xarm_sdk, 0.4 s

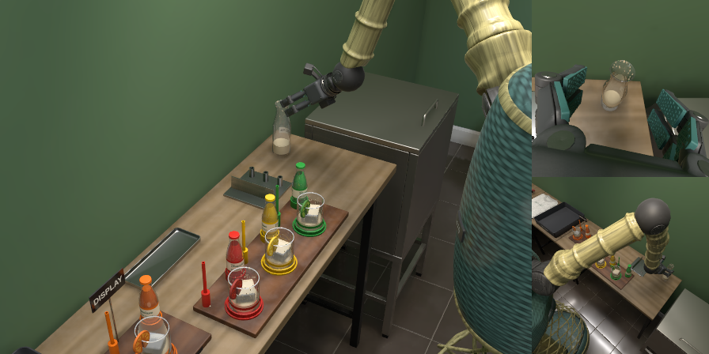R 523 -784 1043, 59 -49 -64, -64 -77 -1, 92. Base. Camera 463 911 1946, 8 -82 -57, -100 -9 0
arm.set_servo_cartesian([523.4, -783.9, 1043.3, -179.2, -50.1, -40.6])
arm.set_gripper_position(702)
base.move(0.0, 0.0, 0.0)

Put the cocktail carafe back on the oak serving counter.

arm.set_servo_cartesian([524.1, -780.2, 1046.6, -179.4, -50.2, -40.5])
base.move(0.1, 0.0, 0.0)
